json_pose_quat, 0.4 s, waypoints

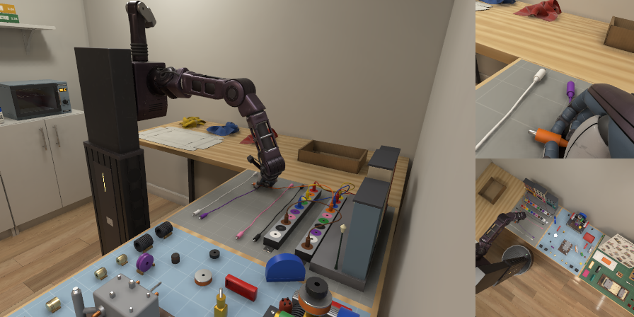R 180 -506 0, -7 50 -86, 99 13 0, 1, tips 14 28 90, 15 47 91, 6 37 58, -8 34 52, -17 33 47. Base. Camera -678 -1055 490, 75 56 -35, 61 -79 3
{"arm": {"position": [0.180, -0.506, 0.000], "rotation": [0.196, -0.635, -0.727, -0.173], "gripper": 0.001, "thumb": [0.014, 0.028, 0.090], "index": [0.015, 0.047, 0.091], "middle": [0.006, 0.037, 0.058], "ring": [-0.008, 0.034, 0.052], "little": [-0.017, 0.033, 0.047]}, "base": [0.000, 0.000, 0.000]}

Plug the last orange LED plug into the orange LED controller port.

{"arm": {"position": [0.181, -0.506, 0.010], "gripper": 0.000, "thumb": [0.015, 0.038, 0.085], "index": [0.017, 0.037, 0.086], "middle": [0.006, 0.037, 0.054], "ring": [-0.008, 0.034, 0.049], "little": [-0.017, 0.033, 0.045]}}
